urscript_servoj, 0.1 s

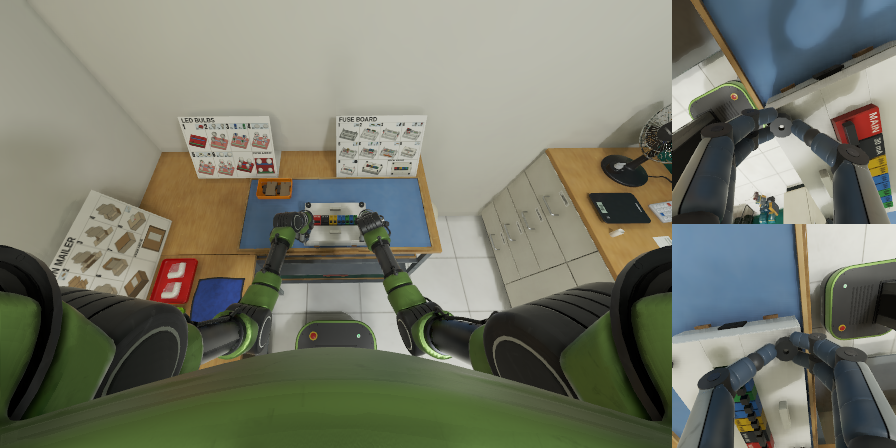R joints -16 3 78 -17 -43 -153, 525 -118 92, 0 0 -100, -100 4 0, 14, tips 0 -16 143, 12 15 145, -12 15 145. L joints -9 2 78 20 -44 149, 523 125 92, 0 0 -100, 86 -51 0, 14, tips 0 15 144, 12 -15 146, -12 -16 146. Torso joints 841. Base. Head 0 63. Camera 98 0 1027, 45 0 -89, 0 -100 0
servoj([-0.2779, 0.0452, 1.3578, -0.3037, -0.7521, -2.6675]) # right
rq_move(227) # right
set_thumb([0.000, -0.016, 0.143]) # right
set_index([0.012, 0.015, 0.145]) # right
set_middle([-0.012, 0.015, 0.145]) # right
servoj([-0.1582, 0.0410, 1.3643, 0.3403, -0.7731, 2.6019]) # left
rq_move(227) # left
set_thumb([0.000, 0.015, 0.144]) # left
set_index([0.012, -0.015, 0.146]) # left
set_middle([-0.012, -0.016, 0.146]) # left
set_torso([0.841])
set_base([0.000, 0.000, 0.0000])
set_head([0.0006, 1.0984])

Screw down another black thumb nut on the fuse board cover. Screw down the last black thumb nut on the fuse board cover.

servoj([-0.3092, 0.0567, 1.3476, -0.4608, -0.8339, -2.3929]) # right
rq_move(255) # right
set_thumb([0.000, 0.009, 0.131]) # right
set_index([0.012, -0.006, 0.136]) # right
set_middle([-0.012, -0.004, 0.137]) # right
servoj([-0.1289, 0.0552, 1.3510, 0.4859, -0.8597, 2.3393]) # left
rq_move(255) # left
set_thumb([0.000, 0.002, 0.138]) # left
set_index([0.012, -0.003, 0.141]) # left
set_middle([-0.012, -0.004, 0.141]) # left
set_base([0.000, 0.000, -0.0001])
set_head([0.0017, 1.0975])
